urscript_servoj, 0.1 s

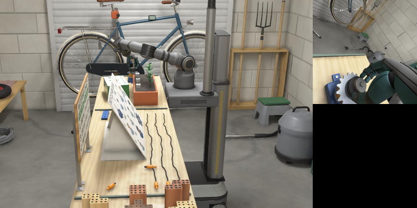R joints -26 69 -87 87 32 88 90, 390 -244 98, 0 0 -100, -86 -51 0, 33, tips 13 17 104, 20 63 105, 5 63 105. Torso joints 522. Base. Camera 383 2316 766, -6 -94 -34, -100 6 0
servoj([-0.4509, 1.2061, -1.5161, 1.5272, 0.5596, 1.5294, 1.5781])
rq_move(149)
set_thumb([0.013, 0.017, 0.104])
set_index([0.020, 0.063, 0.105])
set_middle([0.005, 0.063, 0.105])
set_torso([0.522])
set_base([0.000, 0.000, 0.0000])

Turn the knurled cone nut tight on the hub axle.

servoj([-0.4758, 1.1947, -1.5223, 1.5541, 0.5495, 1.4938, 1.5369])
rq_move(146)
set_thumb([0.013, 0.016, 0.104])
set_index([0.021, 0.063, 0.105])
